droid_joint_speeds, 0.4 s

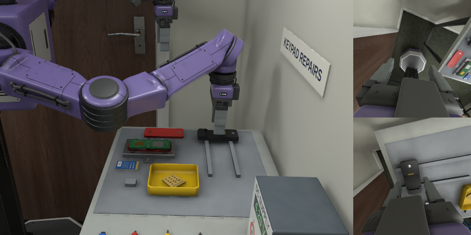R joints 73 31 118 72 -63 -129 91, 608 -209 48, -1 0 -100, -16 -99 0, 60. L joints 153 9 33 94 0 -81 60, 489 94 195, 0 0 -100, 0 -100 0, 94. Torso joints 693. Camera 373 -1024 481, 13 89 -44, 99 -14 2

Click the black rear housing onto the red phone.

[-0.01, -0.01, 0.00, -0.01, -0.02, 0.02, -0.02, 0.36, 0.00, 0.00, 0.00, 0.00, 0.00, 0.00, 0.00, 0.00, 0.000]
